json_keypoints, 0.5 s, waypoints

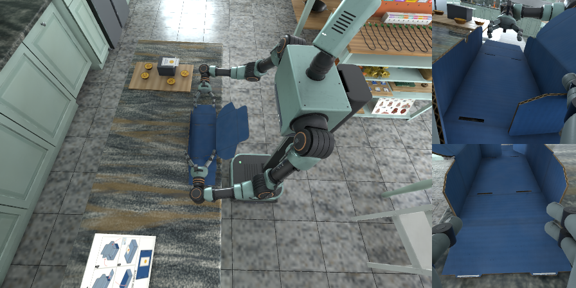R 468 -233 921, -2 95 -31, 100 2 -1, 93, tips 0 -56 145, 12 54 147, -12 55 146. L 472 109 946, 0 -100 -7, -99 -1 14, 126, tips 0 75 145, 12 -84 143, -12 -85 141. Base. Camera 411 538 1910, -2 -45 -89, -100 -2 3
{"right": {"points": [470.4, -347.0, 958.4, 411.1, -234.2, 921.6, 524.3, -231.7, 921.0], "thumb": [0.0, -55.9, 145.2], "index": [11.5, 54.3, 147.0], "middle": [-11.5, 54.5, 146.4]}, "left": {"points": [472.1, 228.3, 954.3, 399.9, 107.7, 956.8, 544.6, 109.3, 936.1], "thumb": [0.0, 75.3, 145.1], "index": [11.5, -84.0, 142.8], "middle": [-11.5, -85.1, 141.2]}, "base": [0.0, 0.0, 0.000]}

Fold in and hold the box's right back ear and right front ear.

{"right": {"points": [470.6, -346.8, 958.3, 395.2, -234.1, 921.6, 541.1, -231.4, 920.4], "thumb": [0.0, -77.0, 144.2], "index": [11.5, 73.5, 146.0], "middle": [-11.5, 71.6, 146.0]}, "left": {"points": [468.7, 228.1, 945.6, 396.9, 107.4, 944.9, 542.2, 109.5, 929.8], "thumb": [0.0, 73.0, 146.0], "index": [11.5, -81.7, 144.1], "middle": [-11.5, -85.5, 141.0]}, "base": [0.0, -0.1, 0.000]}
